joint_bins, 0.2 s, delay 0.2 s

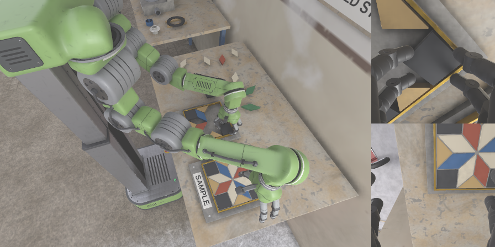R joints 45 -6 83 35 121 147 -14, 401 -517 191, 0 0 -100, 0 100 0, 126, tips 18 -74 147, 18 74 147, -18 74 147, -18 -74 147. L joints -44 25 24 48 139 119 -44, 463 -171 44, 0 0 -100, 68 -73 0, 43, tips 18 30 147, 18 -30 146, -18 -29 146, -18 30 147. Torso joints 796. Base. Camera 176 -620 867, 11 54 -83, 96 -29 -6

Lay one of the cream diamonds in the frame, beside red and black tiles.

128 128 128 128 128 128 128 255 128 128 128 128 128 128 128 128 128 128 128 128 134 114 143 137 118 145 113 71 128 125 128 128 131 127 128 131 128 128 125 127 128 128 128 128
